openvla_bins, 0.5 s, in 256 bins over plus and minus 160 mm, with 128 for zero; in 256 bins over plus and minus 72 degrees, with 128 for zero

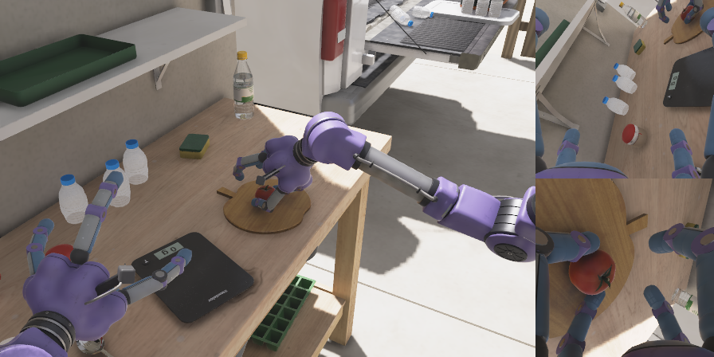R -20 8 1228, -53 34 78, 10 -89 45, 81, tips 0 -51 179, 50 0 179, 0 49 179, -51 0 179. L -236 99 781, 14 -47 87, 98 20 -5, 195, tips 0 110 179, 110 0 179, 0 -110 179, -110 0 179. Camera 1608, -1 -84 -54

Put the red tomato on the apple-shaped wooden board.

126 125 128 128 128 128 127 128 120 128 135 128 128 128 135 128 120 129 128 128 128 128 128 128 128 255 128 128 128 128 128 128 128 128 128 128 128 128
